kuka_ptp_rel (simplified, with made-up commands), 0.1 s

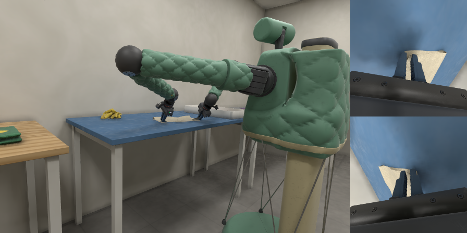R joints 109 23 -126 134 50 -88 40, 615 -61 821, 64 -24 -73, -72 12 -68, 9. L joints 104 62 -118 130 -126 58 -22, 683 256 822, 51 -11 -85, 83 -18 53, 11. Torso joints 546. Base. Camera -354 1129 1040, 72 -68 -14, -69 -73 4

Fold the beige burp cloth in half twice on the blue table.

R: PTP_REL {A1 0.06, A2 -0.01, A3 0.09, A4 -0.06, A5 0.12, A6 0.02, A7 -0.10}
R: GRIP(15.8)
L: PTP_REL {A1 0.01, A2 -0.08, A3 0.05, A4 -0.09, A5 0.10, A6 0.00, A7 -0.03}
L: GRIP(15.5)
